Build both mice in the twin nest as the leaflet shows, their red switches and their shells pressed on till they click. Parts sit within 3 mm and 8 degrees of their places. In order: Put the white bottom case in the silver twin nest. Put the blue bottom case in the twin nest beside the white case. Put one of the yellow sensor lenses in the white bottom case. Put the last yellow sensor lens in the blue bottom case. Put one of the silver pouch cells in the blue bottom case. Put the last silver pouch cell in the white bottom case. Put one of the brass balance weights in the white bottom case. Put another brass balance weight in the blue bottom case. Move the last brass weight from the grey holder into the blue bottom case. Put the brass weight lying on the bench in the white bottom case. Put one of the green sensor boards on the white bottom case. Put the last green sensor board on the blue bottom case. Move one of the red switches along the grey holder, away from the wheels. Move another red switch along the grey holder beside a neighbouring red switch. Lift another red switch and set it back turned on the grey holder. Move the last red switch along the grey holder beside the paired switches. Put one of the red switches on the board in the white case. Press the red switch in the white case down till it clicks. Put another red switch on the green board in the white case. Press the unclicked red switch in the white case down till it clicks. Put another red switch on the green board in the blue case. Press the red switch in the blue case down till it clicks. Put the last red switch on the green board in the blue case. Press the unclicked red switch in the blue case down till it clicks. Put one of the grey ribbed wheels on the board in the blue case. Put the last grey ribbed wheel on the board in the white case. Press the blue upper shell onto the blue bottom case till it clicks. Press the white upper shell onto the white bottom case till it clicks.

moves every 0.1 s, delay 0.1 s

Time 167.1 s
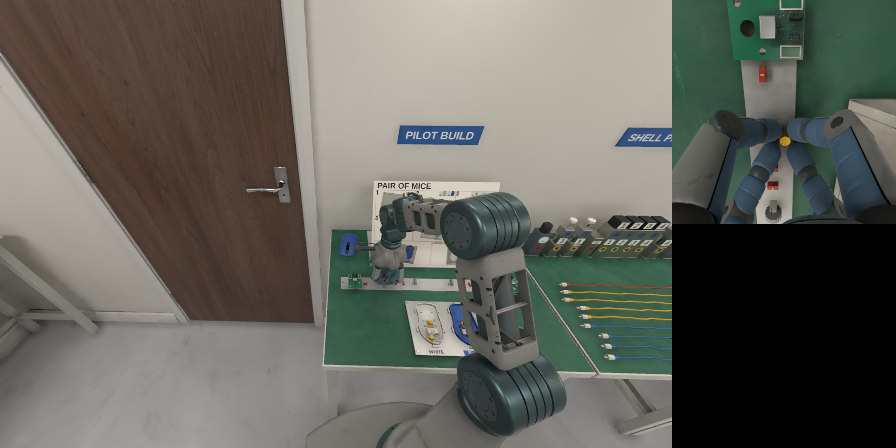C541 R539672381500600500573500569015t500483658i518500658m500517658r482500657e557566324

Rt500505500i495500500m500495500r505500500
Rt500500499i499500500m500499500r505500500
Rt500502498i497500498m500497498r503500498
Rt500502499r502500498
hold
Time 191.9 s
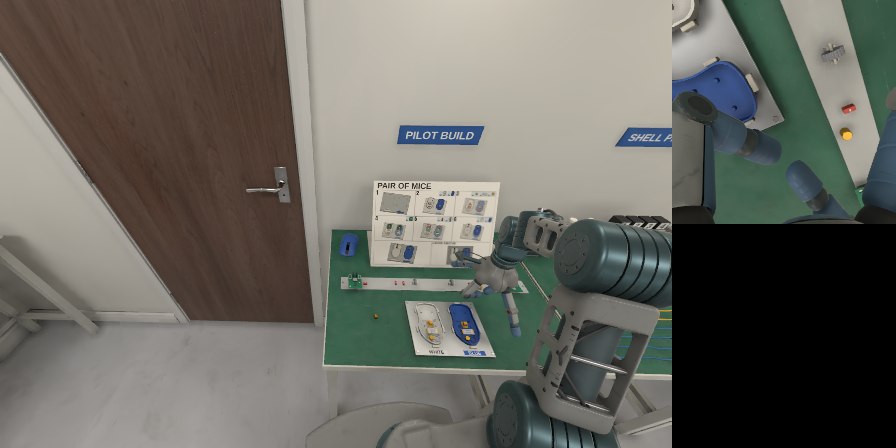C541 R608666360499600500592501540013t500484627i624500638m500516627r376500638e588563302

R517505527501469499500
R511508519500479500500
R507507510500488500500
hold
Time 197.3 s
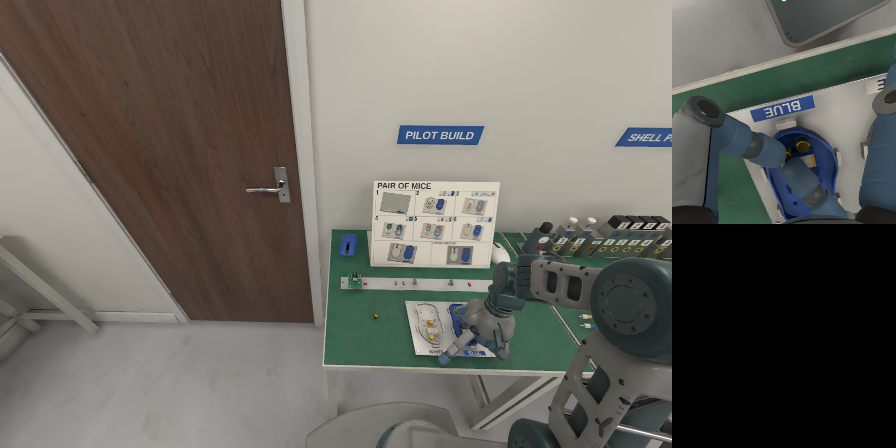C541 R593673329500600500452500588004t500489628i620500642m500511628r384500644e582556280

R500503500
hold
R500502500
R500502500
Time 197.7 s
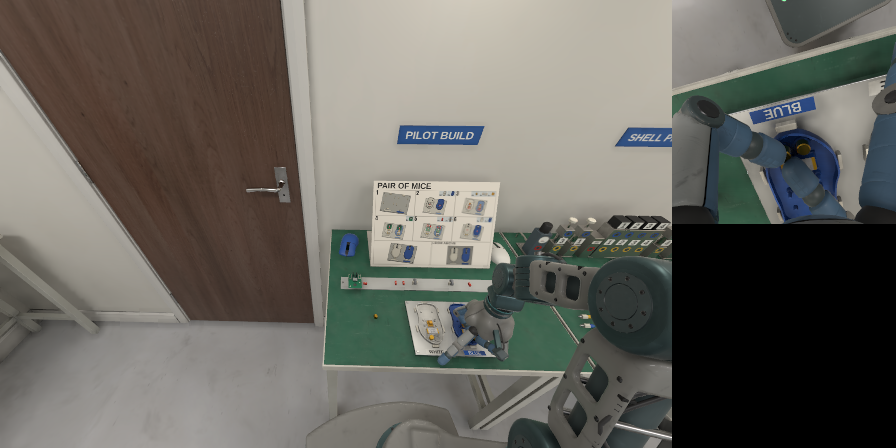C541 R593674329500600500452500588004t500489628i620500642m500511628r384500644e582557281

R500502500
hold
R500501500
hold
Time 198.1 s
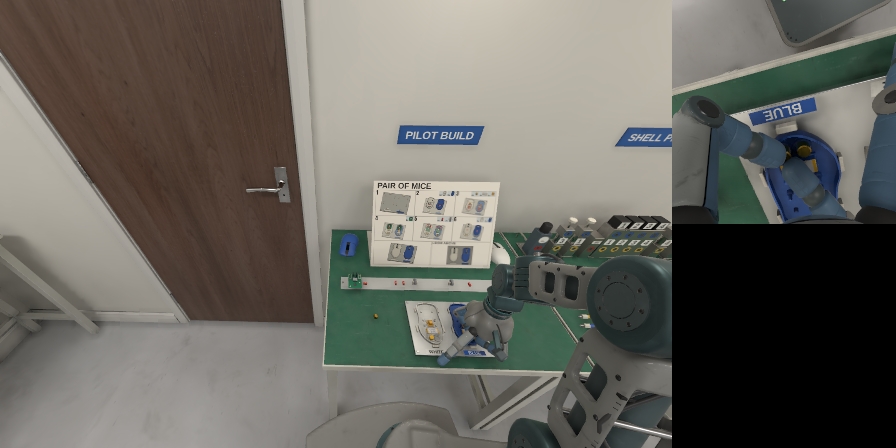C541 R593675329500600500452500588004t500489628i620500642m500511628r384500644e582557281

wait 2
Rm500500499
Rt500499500m500501500
Rt500496500m500504500
Rt500495500m500504500
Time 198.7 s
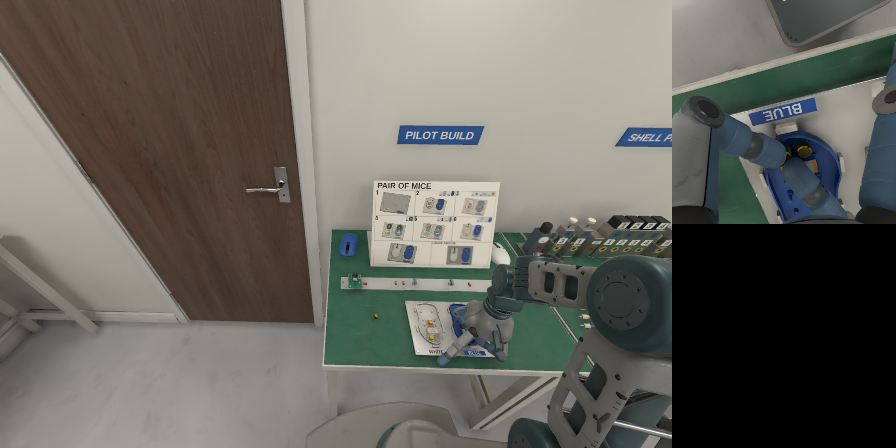C541 R593675329500600500452500588004t500489627i620500642m500512628r384500644e582557282

Ri502500498r496500497
Ri503500497r494500495
Ri504500497r494500495
hold
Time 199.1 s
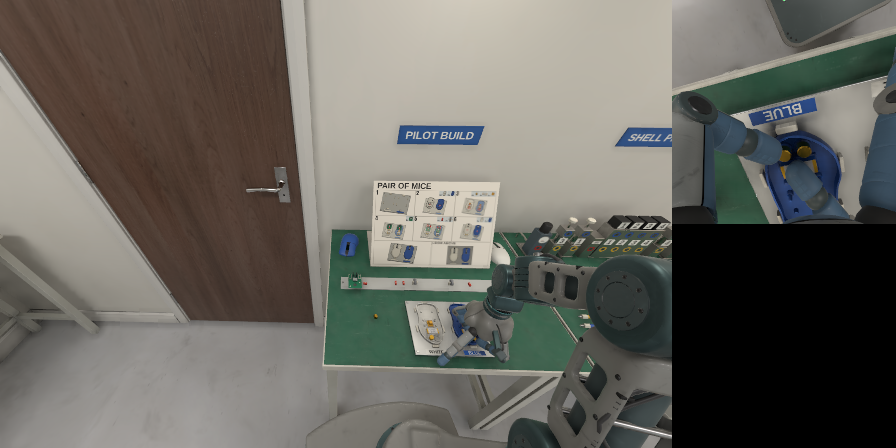C541 R593675329500600500452500588012t500484627i621500641m500515628r381500642e582557282

Rr497500498
Ri501500499
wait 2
R500491500
R500482500
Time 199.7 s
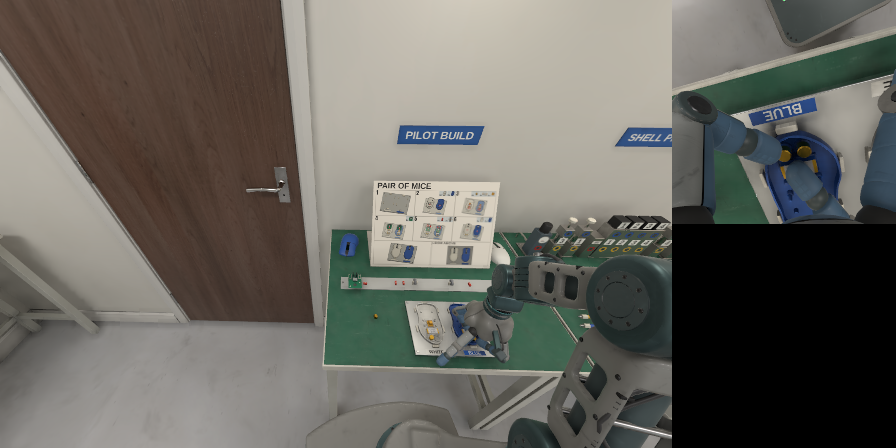C541 R593675329500600500452500588013t500484627i624500638m500516628r376500638e582557282

R500476500
R500475500
R500480501
R500487501
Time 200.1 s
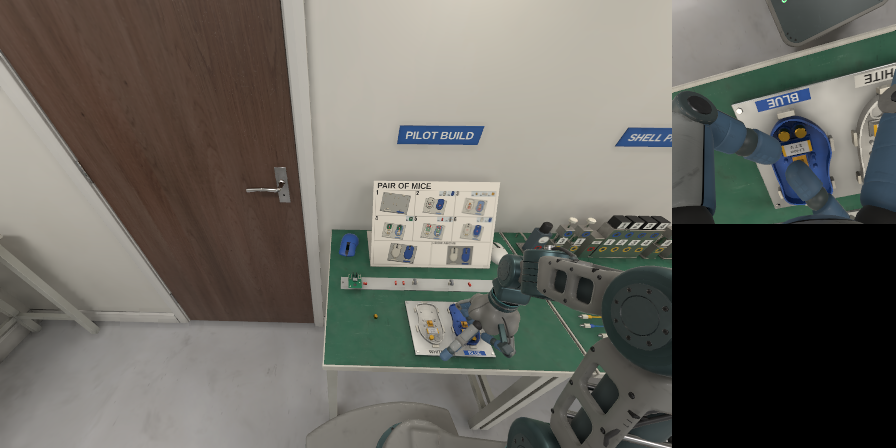C541 R593666329500600500452500588013t500484627i624500638m500516628r376500638e580554275

hold
R500498500
hold
R500500500
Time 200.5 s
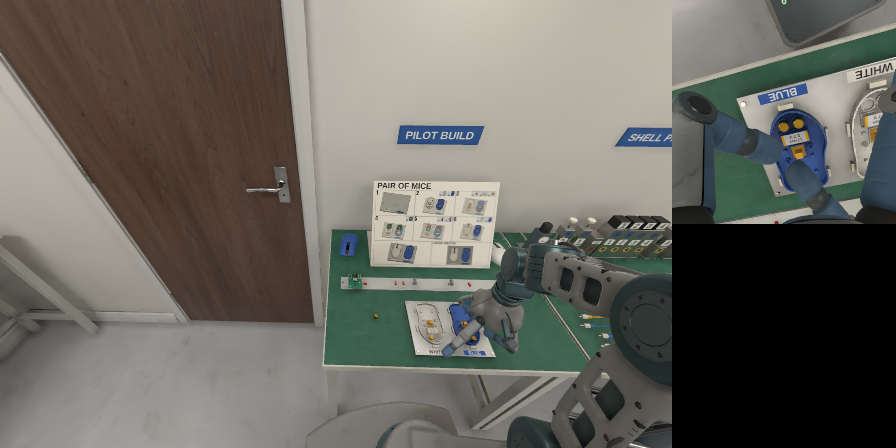C541 R593662329500600500452500588013t500484627i624500638m500516628r376500638e580554273

Rt500500501
Rt500493511m500508511
Rt500471527m500531528
Rt500445530m500560531
Rt500436517m500564519
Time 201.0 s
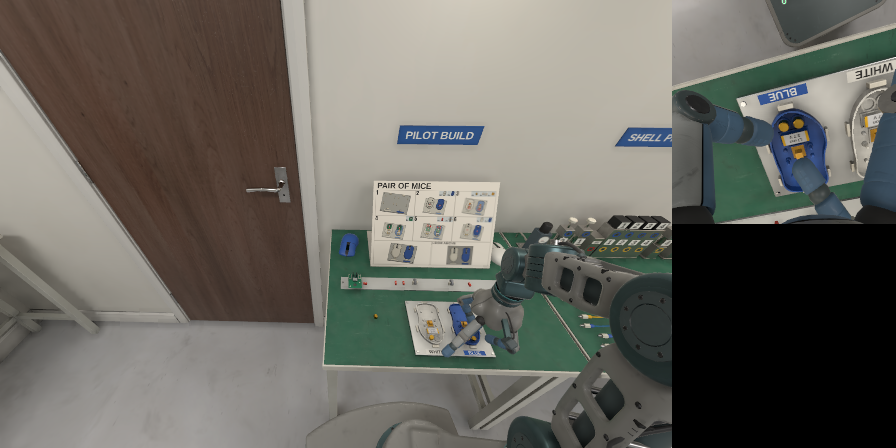C541 R593662329500600500452500588047t500466648i624500638m500532647r376500638e580554273

Rt500455504m500551504
Rt500475497
Rm500512497
hold
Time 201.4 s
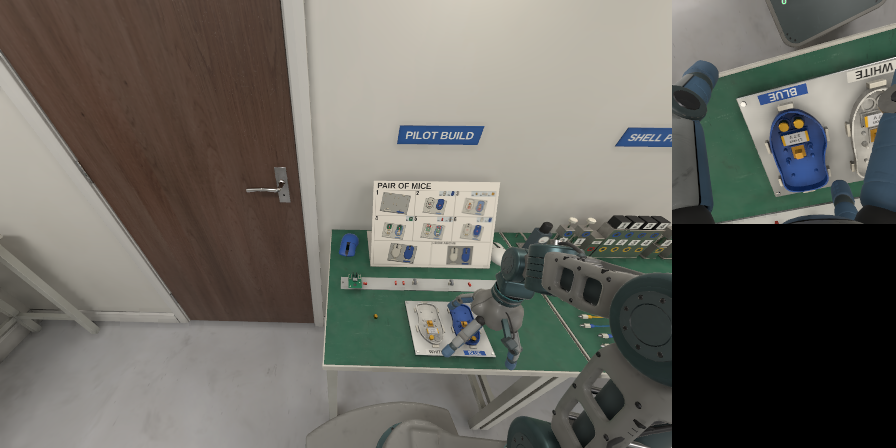C541 R593662329500600500452500588160t500409658i624500638m500591658r376500638e580554273

Rt500504499m500497499
Rt500505500m500495500
Rt500505500m500495500
Rt500505500m500495500
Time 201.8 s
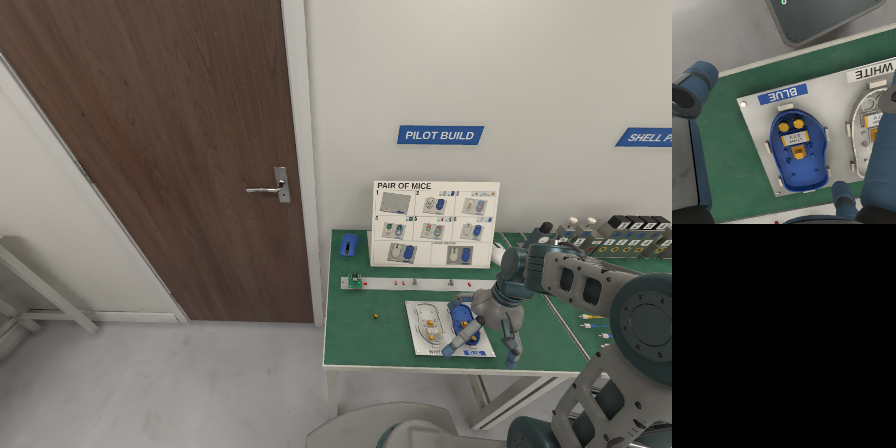C541 R593662329500600500452500588157t500412658i624500638m500588658r376500638e580554273

Rt500505500m500496500
Rt500504500m500496500
Rt500504500m500496500
Rt500504500m500496500
Rt500504500m500496500
Rt500504500m500496500
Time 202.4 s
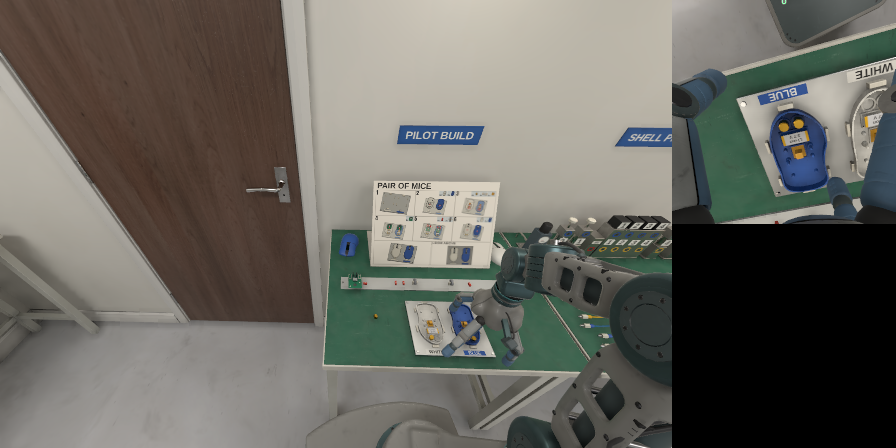C541 R593662329500600500452500588141t500421658i624500638m500580658r376500638e580554273

Rt500504500m500496500
Rt500504500m500496500
Rt500504500m500496500
Rt500504500m500496500
Rt500504500m500496500
Rt500504500m500496500
Rt500504500m500496500
Rt500504500m500496500
